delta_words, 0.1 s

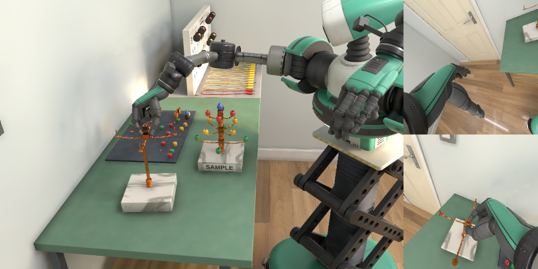R -190 492 951, -3 88 -47, -100 -1 4, 5, tips 15 33 123, 15 62 125, 7 45 63, -10 43 56, -22 41 51. L 292 350 673, 0 100 0, 86 0 51, 96, tips 15 12 123, 21 -106 124, 4 -106 125, -13 -107 122, -28 -104 102. Base. Camera 1537, -3 47 88, 100 6 0

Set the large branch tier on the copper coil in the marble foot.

R left 9 down 1 near 8 tipaway 0 close 5t502515495i503485495m500500500r500500500l500500500 L near 1 B500500500
